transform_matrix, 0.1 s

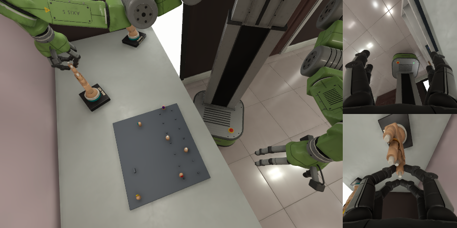R 379 -734 194, -22 -17 -96, 64 -77 -1, 11, tips 18 -13 146, 18 14 146, -18 5 144, -18 -6 144. L 561 105 101, 0 0 -100, 0 -100 0, 126, tips 18 74 147, 18 -74 147, -18 -74 147, -18 74 147. Base. Camera 752 -218 638, -47 -13 -87, -24 97 -1
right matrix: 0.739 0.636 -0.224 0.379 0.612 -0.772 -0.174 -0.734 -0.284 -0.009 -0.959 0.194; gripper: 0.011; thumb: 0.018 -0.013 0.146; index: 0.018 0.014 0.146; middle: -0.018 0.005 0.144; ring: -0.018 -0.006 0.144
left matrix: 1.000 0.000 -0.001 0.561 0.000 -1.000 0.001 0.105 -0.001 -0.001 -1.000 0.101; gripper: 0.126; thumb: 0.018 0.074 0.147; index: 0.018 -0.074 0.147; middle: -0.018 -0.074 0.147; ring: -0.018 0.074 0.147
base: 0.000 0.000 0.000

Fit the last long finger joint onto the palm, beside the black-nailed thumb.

right matrix: 0.739 0.637 -0.222 0.381 0.612 -0.771 -0.175 -0.733 -0.283 -0.006 -0.959 0.180; gripper: 0.000; thumb: 0.018 -0.002 0.142; index: 0.018 -0.001 0.140; middle: -0.018 -0.004 0.139; ring: -0.018 0.004 0.139
left matrix: 1.000 0.000 -0.002 0.561 0.000 -1.000 0.002 0.105 -0.002 -0.002 -1.000 0.102
